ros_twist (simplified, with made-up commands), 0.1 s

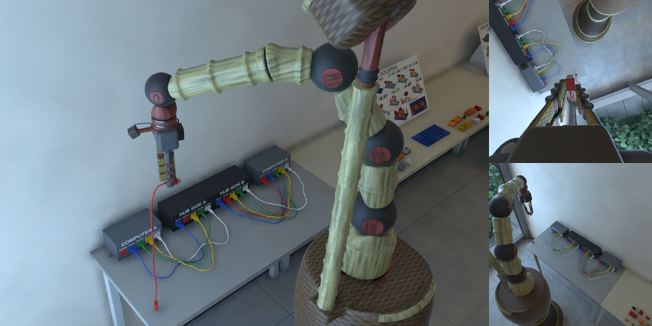R 428 402 519, 1 0 -100, -96 27 -1, 19. Base. Camera -592 879 1423, 65 -46 -61, -57 -82 3

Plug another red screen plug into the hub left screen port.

twist: {linear: {x: -0.040, y: -0.110, z: -0.103}, angular: {x: 0.00, y: 0.00, z: 0.00}}
gripper: {position: 0.009}
cmd_vel: {linear: {x: 0.000, y: 0.000}, angular: {z: 0.00}}
